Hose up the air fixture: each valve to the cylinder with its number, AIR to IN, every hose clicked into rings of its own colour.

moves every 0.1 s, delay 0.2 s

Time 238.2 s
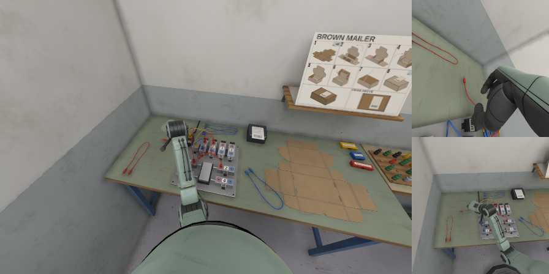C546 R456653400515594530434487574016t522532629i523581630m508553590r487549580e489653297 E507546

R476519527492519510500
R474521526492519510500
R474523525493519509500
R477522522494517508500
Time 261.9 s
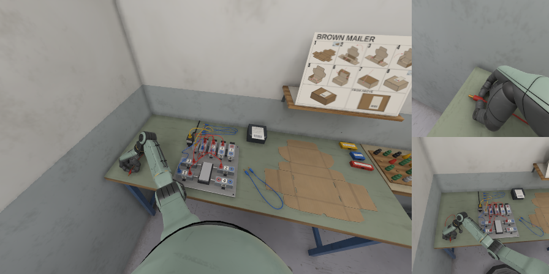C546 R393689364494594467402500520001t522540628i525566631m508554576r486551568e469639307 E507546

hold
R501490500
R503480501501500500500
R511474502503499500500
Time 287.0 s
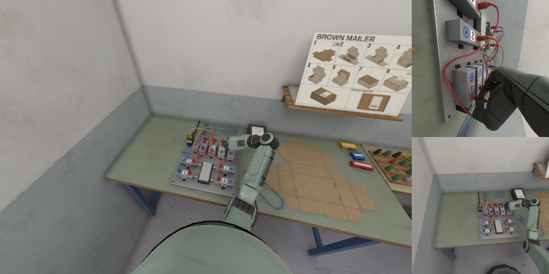C546 R542669403493565576401506485000t523541628i525567631m508554577r486551568e534649296 E507546

Rr500501499
hold
hold
hold
R501502500t502513494i502486492m500500501r500499502
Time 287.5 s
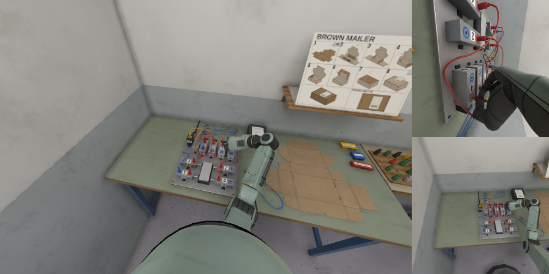C546 R542669403492565576401506485000t523542628i526567631m508554576r486552567e534649296 E507546

Rt503521489i504479486
R500503500t503524486i504477483r500500501
R500504500t504525486i505475483r500500499
R500505500m500500499
R500505499i506475482r500500499
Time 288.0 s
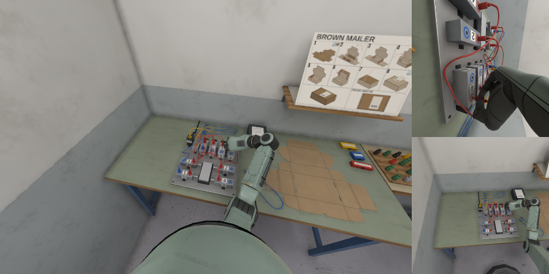C546 R542669403492565576401506485000t523542628i524567631m508554577r486551569e534649296 E507546

R501506499
R501504500
hold
hold
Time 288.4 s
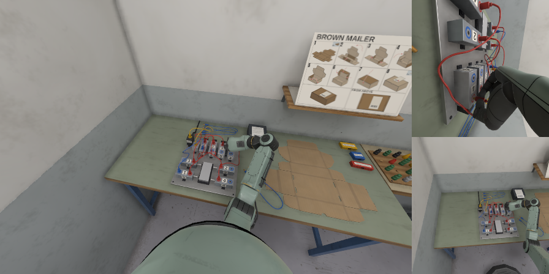C546 R542670403492565576401506485000t522542629i524567632m508554576r486551568e534649296 E507546

R500502500t502513494i503486492
R500500500500500500500t501500500i500499500
R500500500t500499500i499500500
R500499501i499501500
R500493502500502503500t500499500i500501500
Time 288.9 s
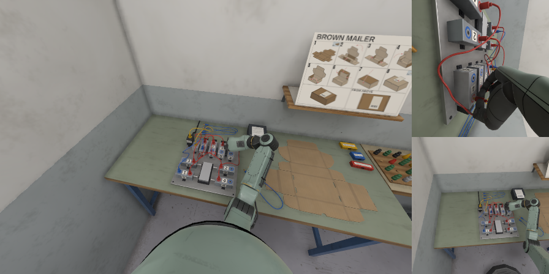C546 R541670403492565576401506485000t523542629i526567632m508554576r486551567e534649296 E507546

R501488504499503506500t500498500i500502500
R502486504499503507500t499495499i499506499m500500501r500500501
R501487503499503507500t500494499i499509498m500499506r500498505
R501492501499502504500t500497500i500505499m500500507r500497508
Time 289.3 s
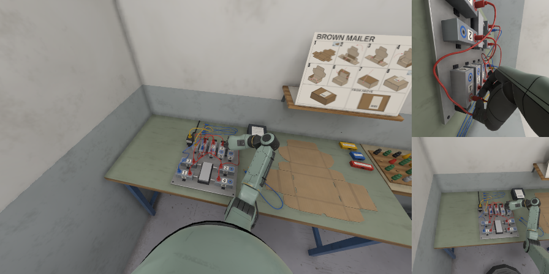C546 R542667403491565575401502487002t523540629i524569633m508554576r486551567e534649296 E507546

Rt500500501i500501499m500500507r500497508
Rt500502500m500500507r500499506
Rt500502500m500499506r500500504
Ri500498500m500500504
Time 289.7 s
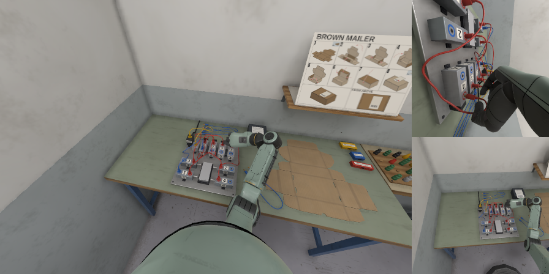C546 R542664404489566575401495490010t522536629i524576631m508553583r486548575e536648297 E507546

Rt500504500i501495500m500500502
R500501501r500500501
R500502501i501495500
Rt500502500i500495500
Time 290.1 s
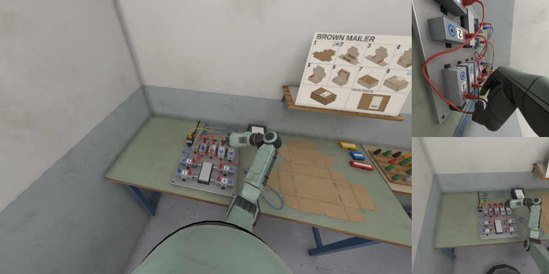C546 R542664404489565575401495490006t522538629i524574631m508553589r486548579e536648297 E507546

R500501499t500503500i500495500
R500502499t500503500i500495500
Rt500504500i501495500
R500502500t500504500i501495499
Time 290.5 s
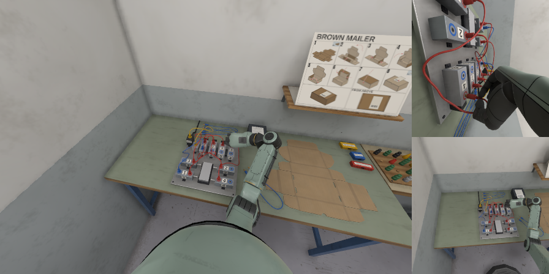C546 R542665404489565575401495490000t522542629i525567631m508552589r486548580e536648297 E507546

R500504501t500504500i500499500
R500506501t500500499i500499499
R499509501t501504498i501495498m500500499r500500499
R499511501m500500498r500500498
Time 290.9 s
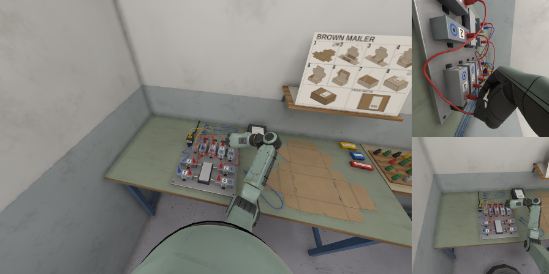C546 R542665404489565575401495490000t522545629i525564631m508552589r486548580e536648297 E507546

R500513500i501495498m500500497r500501497
R501515501t502504498i501494497
R501517501t502505498m500500498r500500498
R501519501i501493498m500500498
